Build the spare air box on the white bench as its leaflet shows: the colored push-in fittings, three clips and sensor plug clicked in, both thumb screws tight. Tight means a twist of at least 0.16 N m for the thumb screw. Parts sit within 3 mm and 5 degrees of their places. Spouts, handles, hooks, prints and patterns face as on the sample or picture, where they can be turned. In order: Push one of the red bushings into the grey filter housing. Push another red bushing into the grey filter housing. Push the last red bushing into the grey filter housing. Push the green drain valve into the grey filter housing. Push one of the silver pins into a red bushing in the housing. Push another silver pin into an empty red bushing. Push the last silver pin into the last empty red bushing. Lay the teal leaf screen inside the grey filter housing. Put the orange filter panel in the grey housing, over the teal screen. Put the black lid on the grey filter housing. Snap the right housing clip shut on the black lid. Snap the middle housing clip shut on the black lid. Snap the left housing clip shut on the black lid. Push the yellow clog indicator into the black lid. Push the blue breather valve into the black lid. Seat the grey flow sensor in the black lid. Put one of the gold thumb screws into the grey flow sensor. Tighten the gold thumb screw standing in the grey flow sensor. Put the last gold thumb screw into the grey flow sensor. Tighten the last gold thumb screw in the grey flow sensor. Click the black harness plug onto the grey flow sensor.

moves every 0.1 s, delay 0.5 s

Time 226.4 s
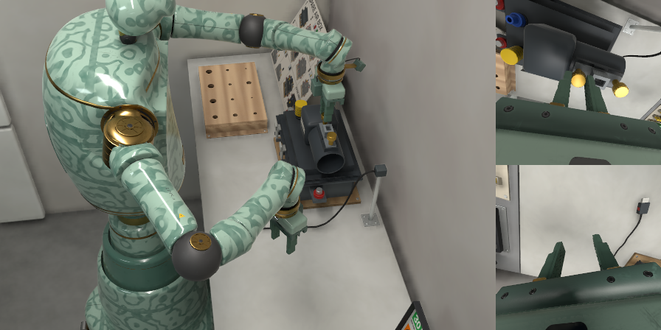C546 R513815479500600499439501580046e469749423 L545790567499600500501500400022e498756617

L499500500499553501500
L499500500499534501500
L499500500499514501500
hold
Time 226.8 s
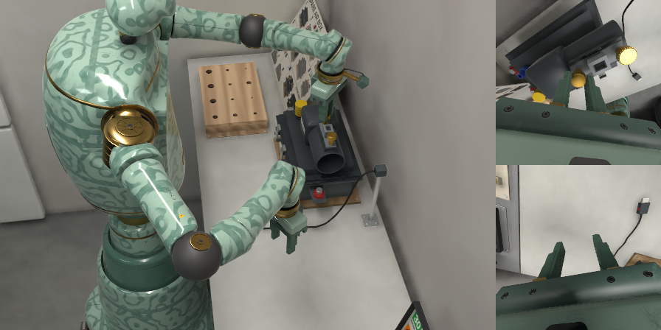C546 R513815479500600499439501580046e469749423 L545790567500600501428500430022e498757617

hold
L499500500500499501510
hold
hold
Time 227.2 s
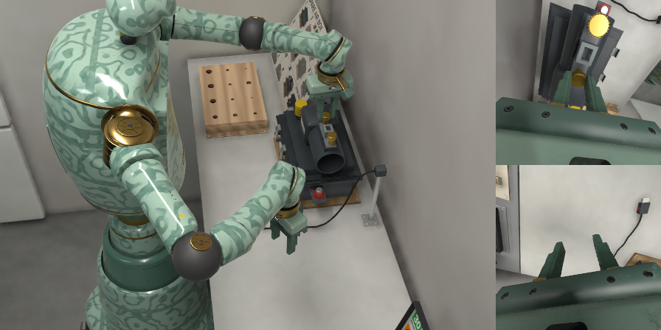C546 R513815479500600499439501580046e469749423 L545790567500600501401500484022e497759617

hold
L500499500500497500500
L500499500500479500500
L500500500500459500500
